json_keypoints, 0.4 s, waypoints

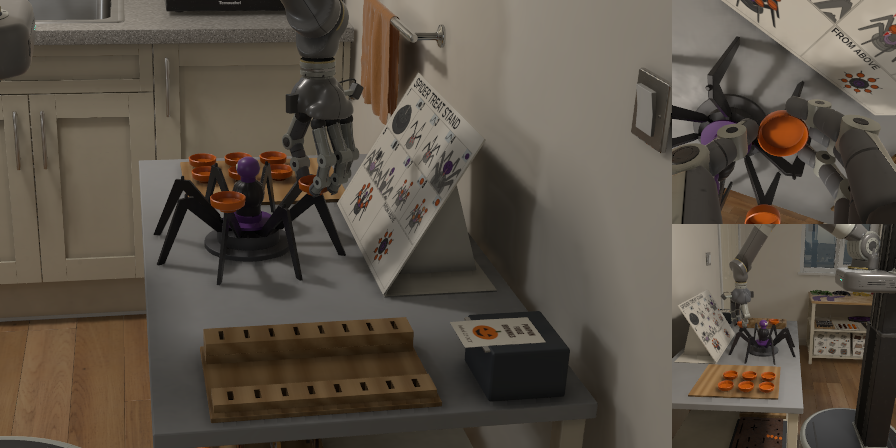R 629 -37 141, 1 -7 -100, 49 -87 6, 56, tips 0 -41 175, 30 10 177, 0 39 178, -30 28 179. Base. Camera 263 -1825 781, 20 91 -37, 98 -21 3
{"arm": {"points": [627.4, -29.3, 261.0, 610.3, -3.8, 138.9, 647.5, -70.4, 143.7], "thumb": [0.0, -40.7, 175.4], "index": [30.3, 10.1, 177.1], "middle": [0.0, 39.1, 178.0], "ring": [-30.3, 27.9, 178.8]}, "base": [0.0, 0.0, 0.000]}

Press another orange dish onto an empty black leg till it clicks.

{"arm": {"points": [626.7, 0.6, 297.2, 603.2, 37.5, 174.4, 652.8, -51.1, 180.5], "thumb": [0.0, -53.3, 175.6], "index": [30.3, 47.3, 177.9], "middle": [0.0, 50.2, 178.1], "ring": [-30.3, 49.9, 178.3]}, "base": [0.2, 0.0, 0.000]}
